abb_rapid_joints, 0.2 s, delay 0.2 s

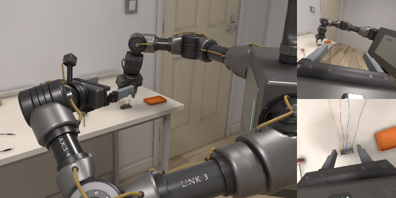R joints 89 54 -88 67 -81 -23 -28, 616 -590 58, 25 -32 -91, -79 -61 0, 62. L joints 71 28 -42 92 -62 45 -118, 496 32 323, -37 -92 -7, -93 38 -2, 110. Torso joints 617. Camera 244 849 608, 17 -92 -35, -98 -19 2
T_ROB_R: MoveAbsJ [89.2,54.0,-87.8,66.5,-80.5,-22.5,-27.5], vmax, fine, tool0;
T_ROB_R: g_MoveTo 61.9;
T_ROB_L: MoveAbsJ [71.0,27.8,-41.9,92.1,-61.9,45.4,-117.8], vmax, fine, tool0;
T_ROB_L: g_MoveTo 110.0;
Set_torso [617.1];

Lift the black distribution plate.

T_ROB_R: MoveAbsJ [89.5,53.6,-96.8,68.6,-73.6,-19.6,-24.1], vmax, fine, tool0;
T_ROB_R: g_MoveTo 62.0;
T_ROB_L: MoveAbsJ [71.1,27.8,-41.8,92.2,-61.9,45.4,-117.7], vmax, fine, tool0;
